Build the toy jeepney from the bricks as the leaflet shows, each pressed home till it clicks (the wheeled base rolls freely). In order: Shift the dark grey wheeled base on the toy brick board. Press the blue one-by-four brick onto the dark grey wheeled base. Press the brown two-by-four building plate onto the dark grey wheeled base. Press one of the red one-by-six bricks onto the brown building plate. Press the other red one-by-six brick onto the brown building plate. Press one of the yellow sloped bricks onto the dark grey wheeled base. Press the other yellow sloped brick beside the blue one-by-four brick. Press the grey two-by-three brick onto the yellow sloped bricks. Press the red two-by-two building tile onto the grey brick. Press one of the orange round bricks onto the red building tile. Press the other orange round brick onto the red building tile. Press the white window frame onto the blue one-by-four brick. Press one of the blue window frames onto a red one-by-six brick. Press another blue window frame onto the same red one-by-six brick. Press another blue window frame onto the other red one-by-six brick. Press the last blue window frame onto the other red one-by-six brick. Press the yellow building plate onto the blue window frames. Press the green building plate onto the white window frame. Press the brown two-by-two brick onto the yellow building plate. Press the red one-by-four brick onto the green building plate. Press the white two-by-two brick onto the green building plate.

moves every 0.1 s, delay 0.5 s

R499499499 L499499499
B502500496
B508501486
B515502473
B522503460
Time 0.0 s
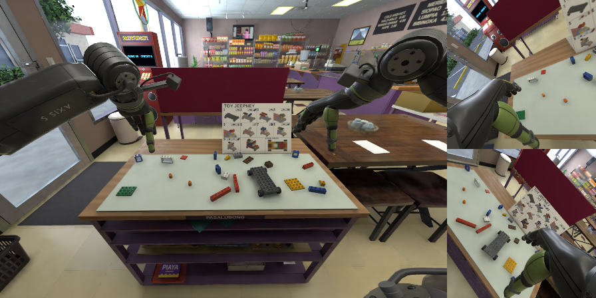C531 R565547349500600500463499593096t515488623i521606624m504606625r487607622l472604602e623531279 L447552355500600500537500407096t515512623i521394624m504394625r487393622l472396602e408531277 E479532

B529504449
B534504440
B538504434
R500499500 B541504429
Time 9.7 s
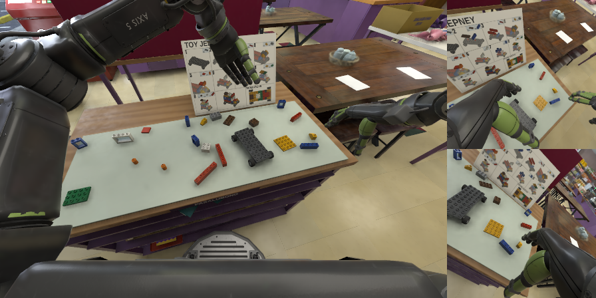C552 R592583331500600500474500596096t515488623i521606624m504606625r487607622l472604602e636550245 L524550353565564459490454412096t515512623i521394624m504394625r487393622l472396602e426532313 E500552

L500470517455485473500e492513499
L496473524453485474500e495512500
L495475528451485474500e498512501
L496479531448485474500e502510502
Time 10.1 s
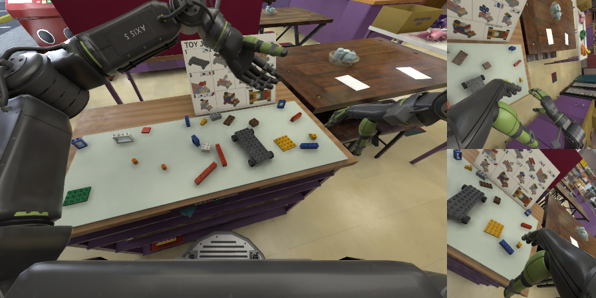C552 R592583331500600500474500596096t515488623i521606624m504606625r487607622l472604602e636550245 L535538348589507455476423441096t515512623i521394624m504394625r487393622l472396602e424537314 E500552

L498484531446486475500e505505502
L500493529445487476500e508504503
L502503525444488478500
L504514519445489480500
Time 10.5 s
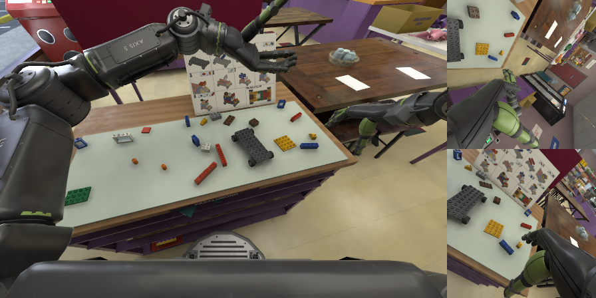C552 R592583331500600500474500596096t515488623i521606624m504606625r487607622l472604602e637550245 L535522358583445500445417496096t515512623i521394624m504394625r487393622l472396602e421543314 E500552

L504526513445489483500
L505535505446490485500e511503503
L504540497448490488500e511504503
L505546489449490491500e512502503
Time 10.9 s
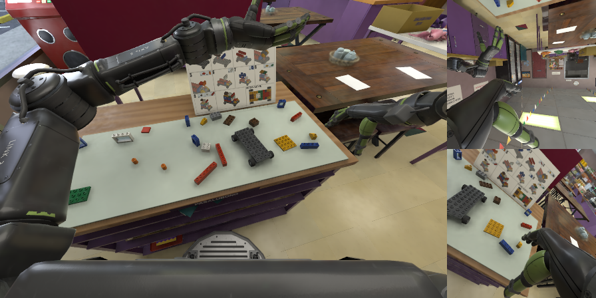C552 R592583331500600500474500596096t515488623i521606624m504606625r487607622l472604602e637550245 L534516373557441558418453533096t515512623i521394624m504394625r487393622l472396602e422544314 E500552

L503548482452489494500e509502502
L500549476454489497500e509502502
L497546472458489499500e506501501
L495543469461490501500e505502501
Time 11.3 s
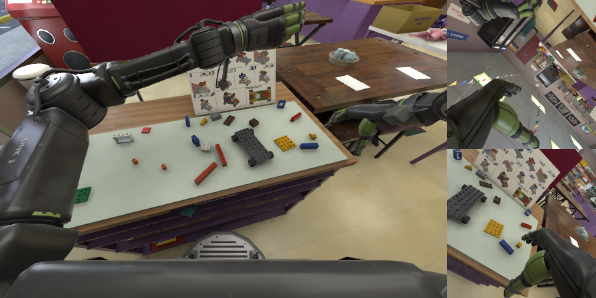C552 R592584331500600500474500596096t515488623i521606624m504606625r487607622l472604602e636550245 L535530381534496594406509534096t515512623i521394624m504394625r487393622l472396602e427545316 E500552

L494538467465491503500e505503501
L492533468469491504500e504505501
L491529469472492505500
L491522472476493505500
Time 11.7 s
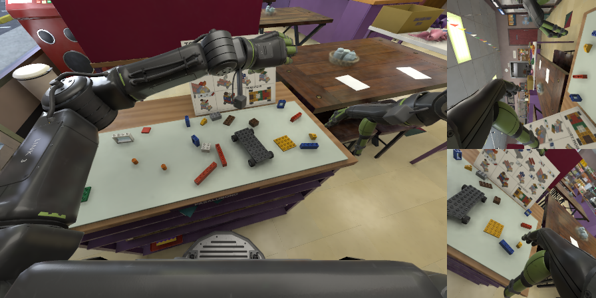C552 R592583331500600500474500596096t515488623i521606624m504606625r487607622l472604602e636551245 L536556372521566573406534496096t515512623i521394624m504394625r487393622l472396602e432546317 E500552

L492517475480494505500
L493512479484496504500
L494509483489497504500
L496506488492498503500
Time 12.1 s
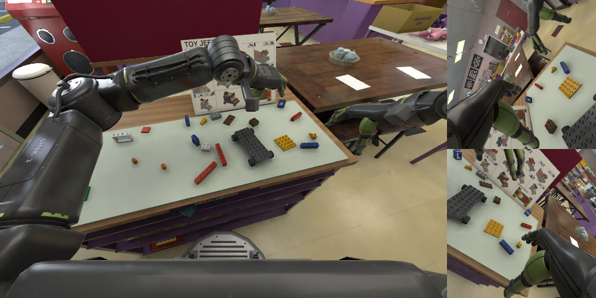C552 R592583331500600500474500596096t515488623i521606624m504606625r487607622l472604602e636550245 L533574357510594533408521468096t515512623i521394624m504394625r487393622l472396602e433549318 E500552

L498502493496499501500
hold
L499499500500500500500
L499499500
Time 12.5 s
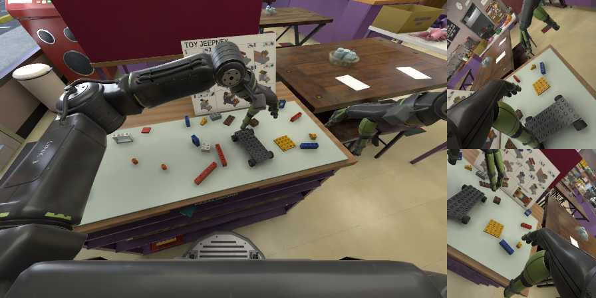C552 R592583331500600500474500596096t515488623i521606624m504606625r487607622l472604602e636550245 L530582345502600505410504457096t515512623i521394624m504394625r487393622l472396602e434550318 E500552

hold
hold
hold
L498498499
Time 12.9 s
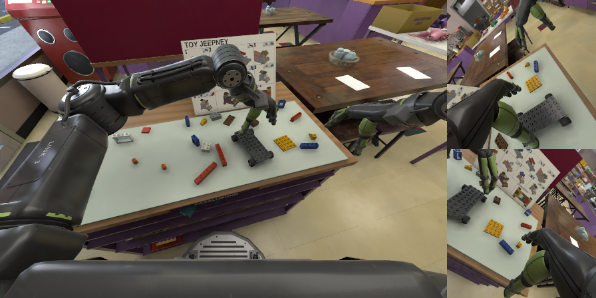C552 R592583331500600500474500596096t515488623i521606624m504606625r487607622l472604602e636550245 L529584343500600500411500455096t515512623i521394624m504394625r487393622l472396602e434550318 E500552

L498497498
hold
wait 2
Rm500498500
Ri498500500m500481499r500489501l500498501
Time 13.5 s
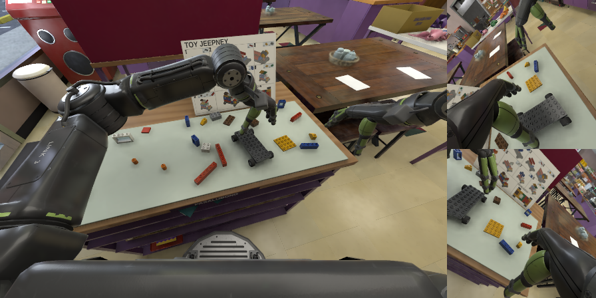C552 R592583331500600500474500596096t515488623i521606624m504606625r487607622l472604602e636550245 L529584343500600500411500455096t515512623i521394624m504394625r487393622l472396602e434550318 E500552

Ri496500500m500456485r500458494l502476507
Ri495500500m502445462r502437467l506446496
Rm502458456r503449447l507439468
Ri498500500m502482468r502476456l504462454
Rr501496479l502488463
Rm500499494l500500483
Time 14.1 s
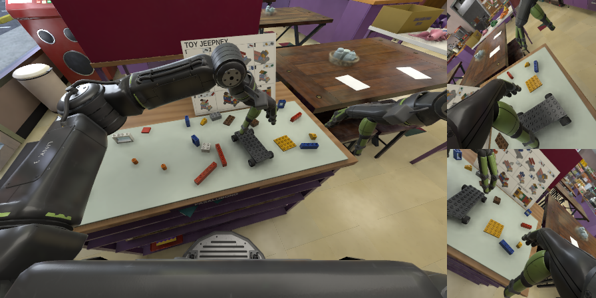C552 R592583331500600500474500596096t515488623i520606624m504594625r487600622l472602603e636550245 L529583343500600500411500455096t515512623i521394624m504394625r487393622l472396602e434550318 E500552

Rt500501500i500499500m500500496r500501495l501500494 Lt500499500i500501500m500501500r500501500l500501500
R499500499t500512501i500489501 L499504499t500496501i500505501m500505500r500505500l500503502
R499503499t500514501i500488501 L499512499i500506501
R499506499t500514499i499485495 L499520500t500494501i500505501m500505500r500505500
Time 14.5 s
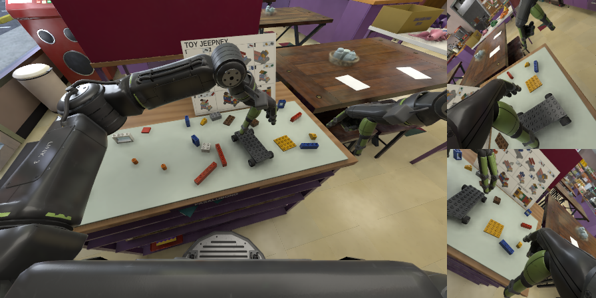C552 R592583331500600500474500596071t515488623i516604624m506544580r490540572l478538570e636550245 L529583343500600500411500455096t515512623i521394624m504394625r487393622l472396602e434550318 E500552

R499507499500499500500t500511493i500486488 L499526500t500495501m500501500r500504500l500503502
R499507499t500513485i500486483 L499526500t500488502i500505501m500502500
R499506499t500510485i501490488 L499520500t500496501i500502500
R499506499t501511489i501490494 L499511500t500492501i500504500m500503500
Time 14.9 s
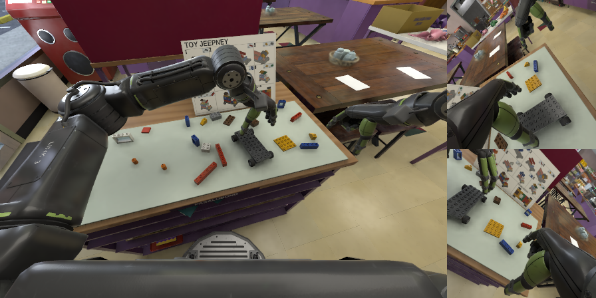C552 R592584331500600500474500596057t515498624i516596625m506544575r490540566l479539559e636550245 L529586343500600500411500455096t515509624i521399625m504398625r488397622l472398603e434552318 E500552

R499505499t501505497i500501500 L499504499t500505499i500498499m500501500
R499502499500500499500t501507497i501496498m500500498r500500498l500501499 Lm500501500
Rt501504499i501496500m500499500r500499500l500501500
Rt500503499r500500501
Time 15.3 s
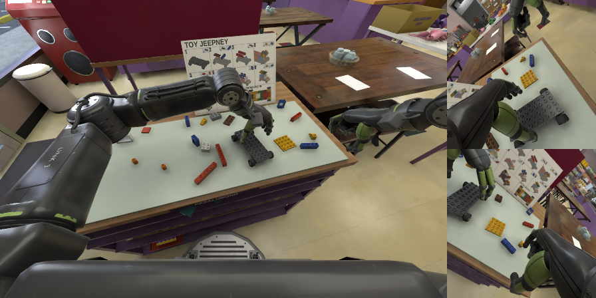C552 R592588331500600500473500596032t516514611i516577609m506544575r490540566l479539559e636551244 L529597343500600500411500455082t515500626i521404626m504400625r488401622l472401605e433558317 E500552

Rm500500501r500500501l500500501
Rt500501500i500499500
Ri500499499
Rt501506498i501493497m500500498r500500498l500500498
